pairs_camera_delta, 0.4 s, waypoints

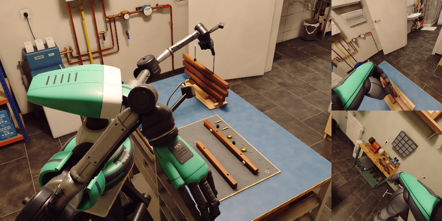R 52 170 620, 4 81 59, 69 40 -60, 96, tips 15 -12 123, 21 106 124, 4 106 125, -13 107 122, -28 104 102. L 265 -328 1733, 41 71 57, 10 59 -80, 3, tips 15 -34 125, 16 -60 126, 7 -44 65, -10 -43 57, -22 -41 52. Base. Camera 1096, -5 -81 -58

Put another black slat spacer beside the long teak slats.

R: position x=+0 y=+0 z=+0 rotation rx=+0.1 ry=+0.0 rz=+0.0 | L: position x=+6 y=+8 z=-2 rotation rx=+0.1 ry=+0.0 rz=+0.0 grip=-3 thumb thumb_x=+0 thumb_y=-8 thumb_z=-2 index index_x=+2 index_y=+8 index_z=-3 middle middle_x=+0 middle_y=+0 middle_z=+0 ring ring_x=+0 ring_y=+0 ring_z=+0 little little_x=+1 little_y=+1 little_z=+1 | base forward=+0 left=+0 turn_left=+0.0
